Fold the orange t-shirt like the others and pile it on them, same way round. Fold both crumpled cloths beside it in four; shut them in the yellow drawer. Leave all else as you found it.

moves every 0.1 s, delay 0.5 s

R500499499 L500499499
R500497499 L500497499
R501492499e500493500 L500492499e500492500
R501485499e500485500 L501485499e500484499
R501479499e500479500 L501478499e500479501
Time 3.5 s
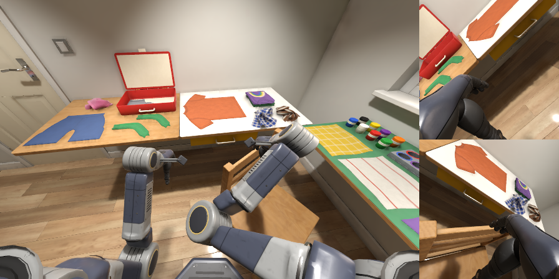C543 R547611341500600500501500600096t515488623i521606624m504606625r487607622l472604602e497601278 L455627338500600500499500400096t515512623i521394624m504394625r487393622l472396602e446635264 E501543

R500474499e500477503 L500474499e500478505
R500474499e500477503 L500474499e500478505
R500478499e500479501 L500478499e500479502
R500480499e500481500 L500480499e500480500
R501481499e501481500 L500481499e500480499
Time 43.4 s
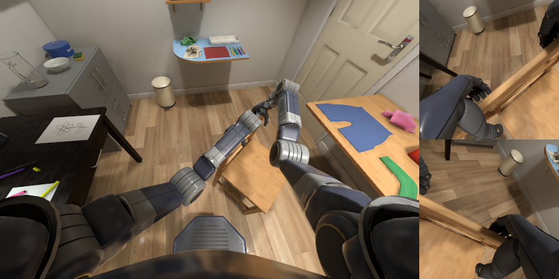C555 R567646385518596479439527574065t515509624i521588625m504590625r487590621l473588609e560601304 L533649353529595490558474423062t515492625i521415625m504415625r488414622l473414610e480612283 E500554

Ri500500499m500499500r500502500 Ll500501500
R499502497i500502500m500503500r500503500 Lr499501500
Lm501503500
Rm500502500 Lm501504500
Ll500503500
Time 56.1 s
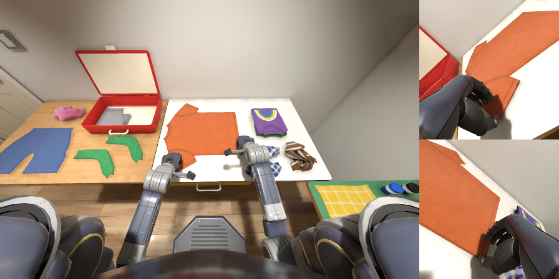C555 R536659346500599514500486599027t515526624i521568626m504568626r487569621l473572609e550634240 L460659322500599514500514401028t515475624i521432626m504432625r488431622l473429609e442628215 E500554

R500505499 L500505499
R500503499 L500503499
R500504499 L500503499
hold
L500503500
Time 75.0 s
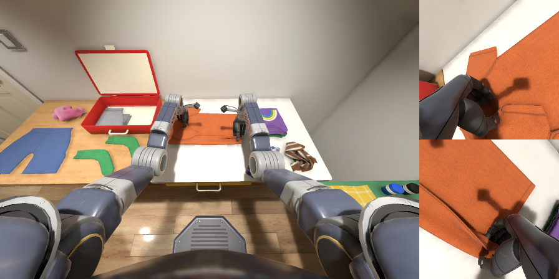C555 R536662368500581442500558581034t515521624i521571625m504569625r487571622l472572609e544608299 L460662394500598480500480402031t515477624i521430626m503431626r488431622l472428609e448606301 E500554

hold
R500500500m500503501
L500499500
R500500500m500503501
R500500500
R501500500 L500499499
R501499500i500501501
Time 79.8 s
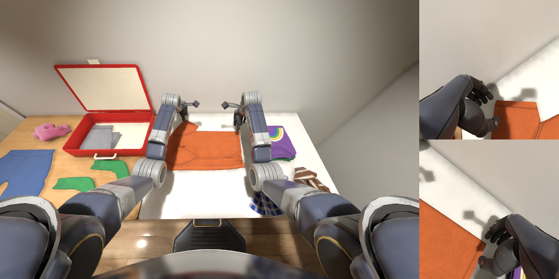C555 R535651378500597474500526597035t515522624i521572625m504572626r488572622l472574609e544616290 L460651396500600500500500400035t515478624i521428626m503428626r488428622l473426610e447614293 E500554

hold
hold
hold
hold
R500506497505500500500 L500506500
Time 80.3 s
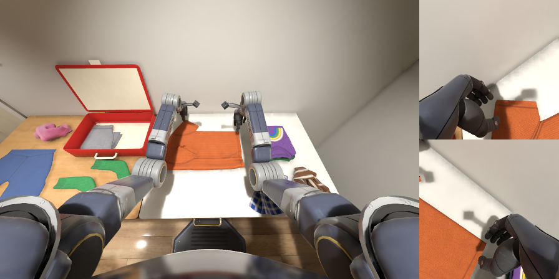C555 R536650379500597474500526597035t515522624i521572625m504572626r488572622l472574609e544615292 L460650397500600500500500400035t515478624i521428626m503428626r488428622l473426610e447614295 E500554

R500512494510500500500 L500512502
R500514492511500500500 L500514501
R499513493511500500500 L500513501
R499514493512500500500 L500514502
R499513493511500500500 L500513502
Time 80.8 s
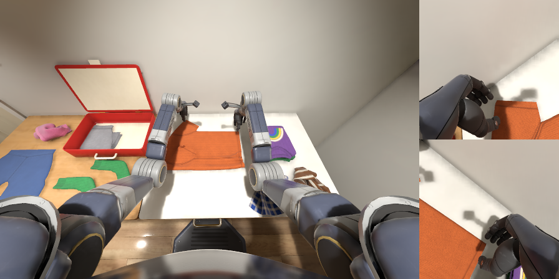C555 R536650379500597474500526597035t515522624i521572625m504572626r488572622l472574609e544616292 L460650397500600500500500400035t515478624i521428626m503428626r488428622l473426610e447614295 E500554

R500508495507499500500 L500507501
hold
R500500499500500500500 L500499499
hold
L500500498
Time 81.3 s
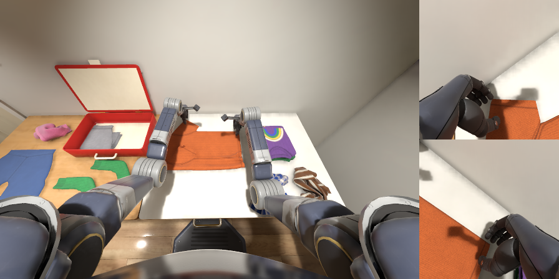C555 R535658376500600494500506600035t515522624i521572625m504572626r488572622l472574609e545625278 L460658398500600500500500400035t515478624i521428626m503428626r488428622l473426610e447613295 E500554

R501502499 L500502498
R501505498 L500505498
R501506498 L500506498
R501506498 L500506498
R501505498 L500505498
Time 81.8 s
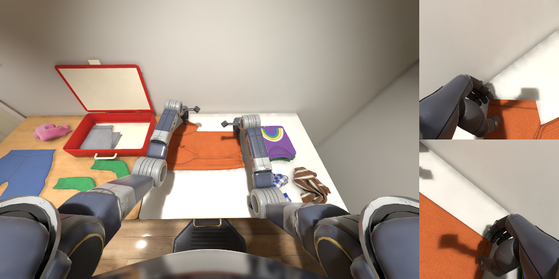C555 R535660375500600500500500600035t515522624i521572625m504572626r488572622l472574609e546627274 L460660399500600500500500400035t515478624i521428626m503428626r488428622l473426610e447613295 E500554

R501504499 L500504498
R500503499 L500503499
R500502499 L500503499
R500502499
R500502499 L500502498
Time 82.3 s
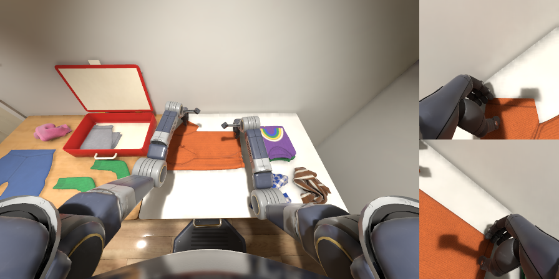C555 R536663375500600500500500600035t515522624i521572625m504572626r488572622l472574609e546628273 L460663399500600500500500400035t515478624i521428626m503428626r488428622l473426610e447614295 E500554

hold
hold
R500502498t500504500i500496500m500496500r500496500l500496500 Lt500496500i500505500m501505500r500505500l500503500
R500502497m500495500r500495500l500495500 L500501497t500495500r500506500
R500501496t500504500i500496500m500495500r500495500l500495500 L500501496i500505500m500506500r500506500l500504500
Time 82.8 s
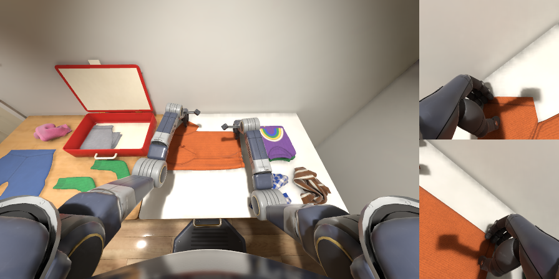C555 R536665375500600500500500600035t515522624i521572625m504571625r488572622l472574609e546628273 L460665399500600500500500400034t515478624i521428625m504428626r488428622l473426610e447614295 E500554

R500501496t500504500i500496500m500495500r500495500l500495500 L499502496t500496500i500506500m500506500r500506500l500505500
R500502496t500504500i500496500m500495500r500495500l500495500 L499502496t500496500i500506500m500506500r500506500
R500502496t500504500i500496500m500495500r500495500l500495500 L500502495i500506500m500506500r500506500l500505500
R500502496t500504500i500495500m500495500r500495500l500495500 L500502495t499496500i500506500m500506500r500506500l500505500
R500502497t500504500i500495500m500495500r500495500l500495500 L500502496t499496500i500506500m500506500r500506500l500506500
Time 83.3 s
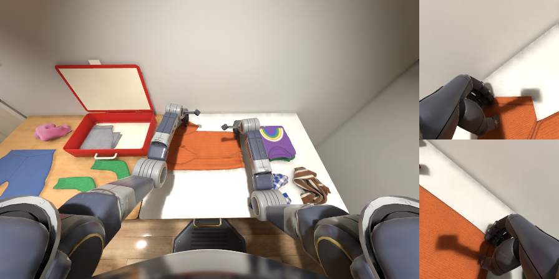C555 R536665375500600500500500600029t515524624i521568625m504568625r488568622l472570609e546628273 L460665398500600501500501400028t515475624i521432626m504432626r488433622l473429610e447614295 E500554

R500501497t500504500i500495500m500495500r500495500l500495500 L500502496t500496500i500506499m500506499r500506500l500506500
R500502496t500504500i500495500m500495500r500495500l500495500 L500502496t500496500i500506499m500506499r500506499l500506500
R500502496t500505500i500495500m500495500r500495500l500495500 L499502496t500495500i500506500m500505500r500506499l500506500
R500502496t500505500i500495500m500495500r500495500l500495500 L499501496m500505500r500506500l500506500
Rt500505500i500495500m500495500r500495500l500495500 Lt500495500i500505500m500505500r500505500l500506500
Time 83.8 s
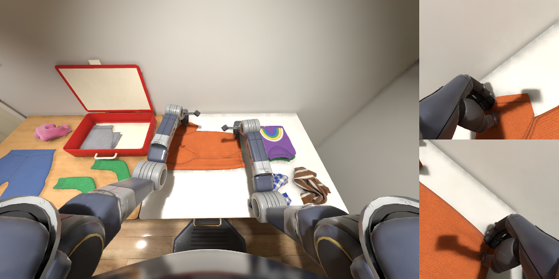C555 R536665374500600500500500600017t515530624i521562625m504560625r488561622l472563609e546629272 L460665397500600501500501400014t515470624i521440626m504441626r488441622l473436610e447615293 E500554

Rt500505500i500495500m500495500r500495500l500494500 L500502498t500495500i500506499m500505500l500506499
Rt500506500i500494500m500494500r500495500l500494500 Lt500494500l500505499
Rt500507499i500493498m500494499r500496500 Lt500493500
Rt500508499 Lt501489497i499507498m500503498
R500503498t501513497i499493498m500496498 Lt502474490i498515494m501508496
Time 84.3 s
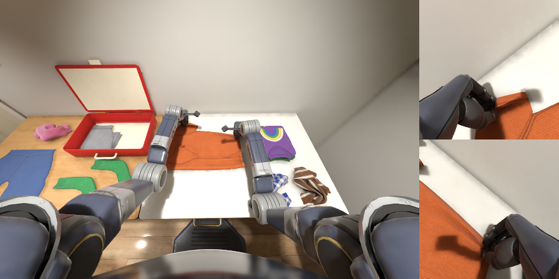C555 R536665373500600500500500600005t515535625i521555626m504554626r487553622l472555609e546629271 L460665396500600501500501400001t515464624i521448626m504449625r487450622l473445610e447616292 E500554

Rt502528490i498487495m501492496 Lt505462480i497522489m501512493
Rt505540480i497480491m501488494 Lt505459477i498523488m501512493
Rt506542477i498477489m501487493
Lt505460478
hold
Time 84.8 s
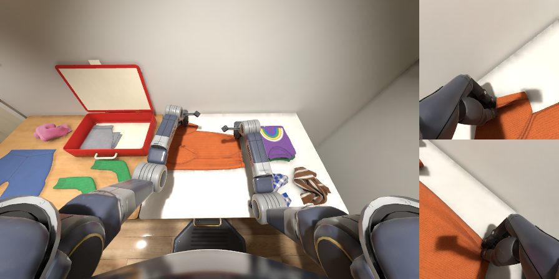C555 R536664373500600501500499600000t515536626i521549625m504549626r487548622l472549609e546629271 L460664396500600501500501400000t515463626i521449626m504451626r488453621l473451609e447616292 E500554

R500502498500500500500 L500500498i497524488
R500500498501500500500 L500496496501500500500
R500498497502500500500 L500491495502500500500
R500496496502500500500 L500488495502500500500
R500495497502500500500 L500487495502500500500
R500494498502500500500 L500488495503500500500
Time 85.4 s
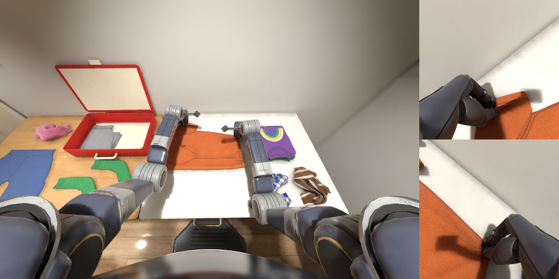C555 R536664373500600500500500600000t515539625i521549625m506549627r487547622l472549609e546629271 L460665396500600501500501400000t515462625i521449626m505451626r488453621l473451609e447616292 E500554

R500494498503500500500 L500489495
R500494497 L500489495502500500500
R500495497502500500500 L500489496502500500500
hold
hold
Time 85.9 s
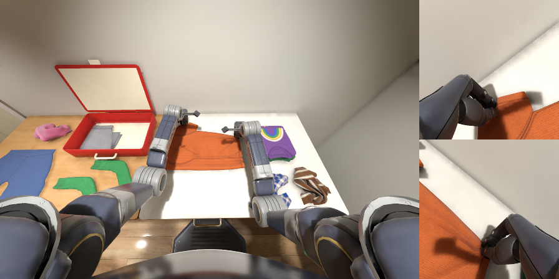C555 R536663372500600503500497600000t515539625i521550625m506549627r487547622l472549609e547630268 L460660394500600503500503400000t516462625i522450626m505451626r488453621l473451609e447619289 E500554

R500499500
hold
hold
hold
hold
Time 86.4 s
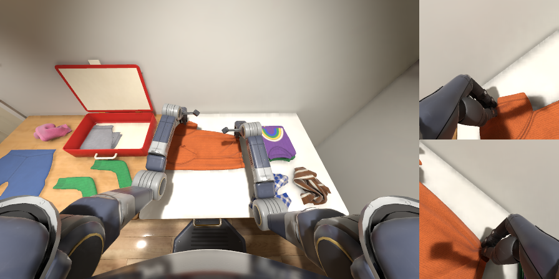C555 R536661371500600507500493600000t515539625i521550625m506549627r487547622l472549609e547630266 L460655392500600507501507400000t516462625i522450626m505451626r488453621l473451609e447620287 E500554

L500499500
hold
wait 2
R500497497502500500500 L500491492502500500500
R500495496504500500500 L500483486503500500500
R500495495505500500500 L499481484503500500500
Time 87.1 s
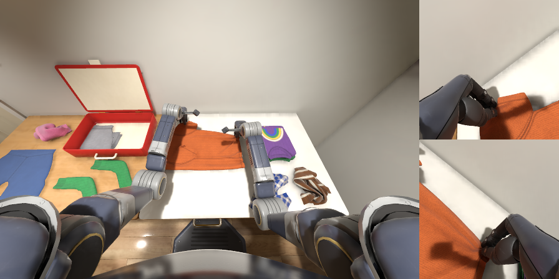C555 R536661371500600507500493600000t515539625i521550625m506549627r487547622l472549609e547630266 L460656392500600507501507400000t516462625i522450626m505451626r488453621l473451609e447620287 E500554

R500495495505500500500 L499483483503500500500
R500497494504500500500 L500486482503500500500
R500497495505500500500 L500487481503500500500
R500497494505500500500 L500488479503500500500
R500497494506500500500 L500490477504500500500
R500498493506500500500 L500491476505500500500
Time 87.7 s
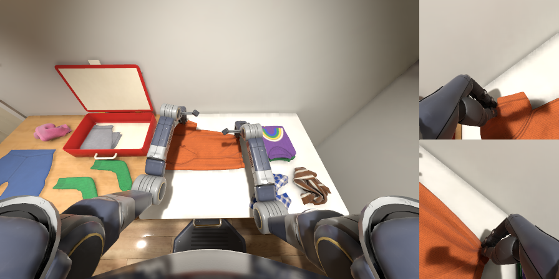C555 R536659370500599512500488599000t515540625i521550625m506549627r487547622l472549609e547631263 L460650388500599510501510401000t516462625i522450626m505451626r488453621l473451609e446623283 E500554

R500498493506500500500 L499492475505500500500
R499498493506500500500 L499494474504500500500
R499499492506500500500 L500497473504500500500
R500500492507500500500 L500500472504500500500
R500500492507500501500 L500503472504500500500
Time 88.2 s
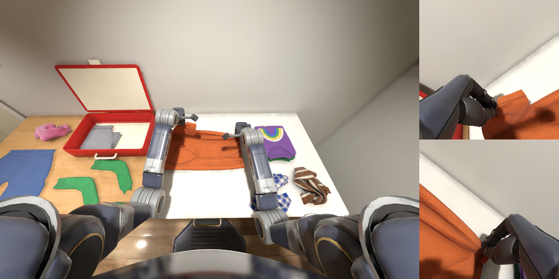C555 R536658368500598521500479598000t515540625i521550625m506549627r487547622l472549609e548633257 L460643378500599517501517401000t516462625i522450626m505451626r488453621l473451609e446628273 E500554

R500501492506500500500 L500507471504500500500
R501502493506500500500 L500510471505500500500
R500503493506500500500 L500512473505500500500
R500503493506500500500 L500513474504500500500
R499504493506500500500 L500514477504501500500
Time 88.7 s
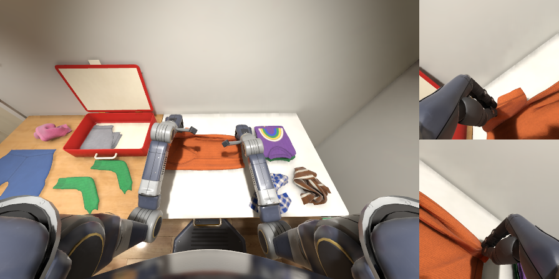C555 R536657365500595532500468595000t515540625i521550625m506549627r487547622l472549609e549634248 L460641364500597525501525403000t516462625i522450626m505451626r488453621l473451609e445633257 E500554

R500504493506500500500 L500515479504501500500
R500504494505500500500 L499517481504500500500
R500505494505500500500 L499518483504499500500
R500506494506500500500 L500521485503500500500
R500505495505500500500 L500521486503500500500
